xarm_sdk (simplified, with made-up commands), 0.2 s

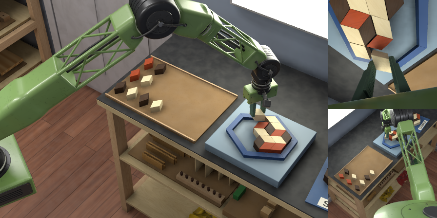R 999 -180 90, 0 0 -100, -100 9 0, 31. Base. Camera 121 -1264 1485, 30 64 -70, 89 -46 -4
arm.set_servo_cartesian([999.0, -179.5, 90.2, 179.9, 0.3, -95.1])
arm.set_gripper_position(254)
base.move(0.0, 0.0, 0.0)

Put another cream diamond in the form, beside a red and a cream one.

arm.set_servo_cartesian([997.7, -181.1, 79.3, 180.0, 0.3, -95.2])
arm.set_gripper_position(175)
base.move(-0.1, 0.1, 0.0)
